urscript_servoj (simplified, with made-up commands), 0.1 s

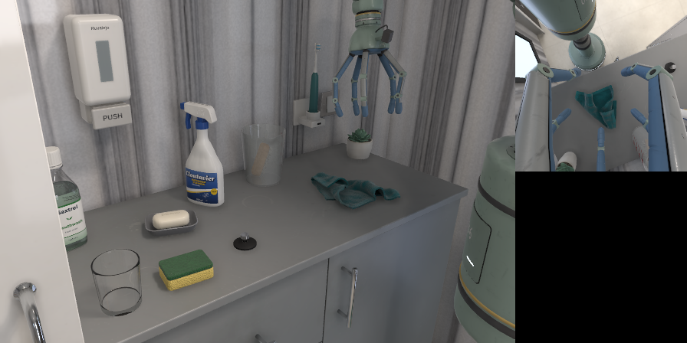R joints 55 13 -7 16 14 30 -23, 347 -289 260, -12 22 -97, 89 -42 -21, 127, tips 0 -70 191, 67 -22 191, 41 57 192, -41 56 192, -67 -22 192. Torso joints 248. Camera 354 778 535, 23 -89 -39, -97 -25 0
servoj([0.9527, 0.2286, -0.1197, 0.2790, 0.2501, 0.5266, -0.3967])
rq_move(77)
set_thumb([0.000, -0.070, 0.191])
set_index([0.067, -0.022, 0.191])
set_middle([0.041, 0.057, 0.192])
set_ring([-0.041, 0.056, 0.192])
set_little([-0.067, -0.022, 0.192])
set_torso([0.248])

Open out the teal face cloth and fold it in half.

servoj([0.9516, 0.2293, -0.1201, 0.2790, 0.2488, 0.5261, -0.4038])
rq_move(78)
set_thumb([0.000, -0.066, 0.192])
set_index([0.067, -0.022, 0.192])
set_middle([0.041, 0.056, 0.192])
set_ring([-0.041, 0.057, 0.192])
set_little([-0.066, -0.021, 0.192])
